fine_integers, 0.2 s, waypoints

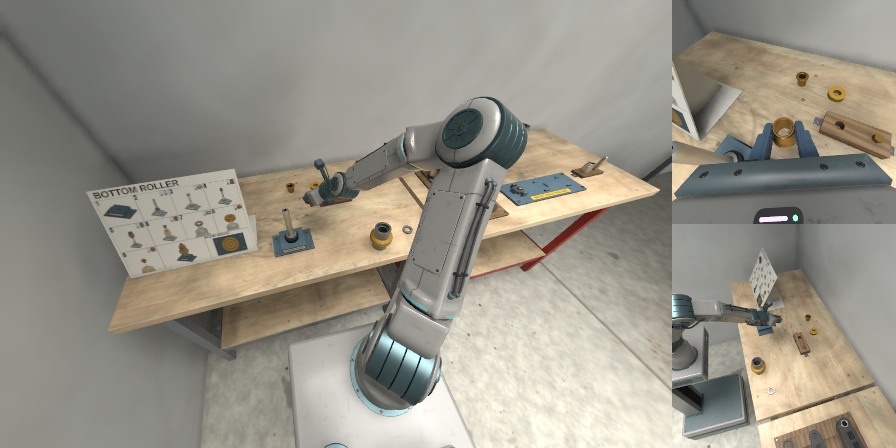R 626 85 149, 64 42 -64, 54 -84 0, 30. Base. Camera 0 132 700, 64 -15 -75, -23 -97 0
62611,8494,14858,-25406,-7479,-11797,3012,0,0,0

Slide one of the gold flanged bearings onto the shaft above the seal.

59953,9153,18749,-26045,-6265,-12094,2012,-2,0,1
